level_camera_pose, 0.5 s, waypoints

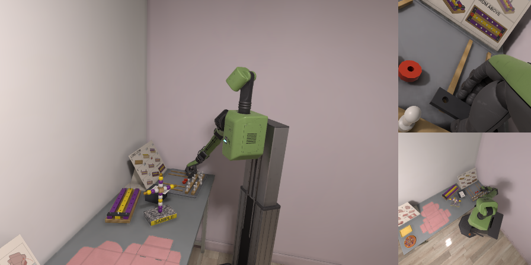R -15 871 1842, 2 100 -2, -95 2 30, 32, tips 15 24 125, 24 70 125, 6 71 125, -10 40 65. Base. Camera 895, 2 26 96, 100 -6 0
R496718711502600498405502530032t500500500i500500500m500500500r500500500 B500500500

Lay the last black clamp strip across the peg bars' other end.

R496718711502600498405502530022t500504499i500495500m500492500
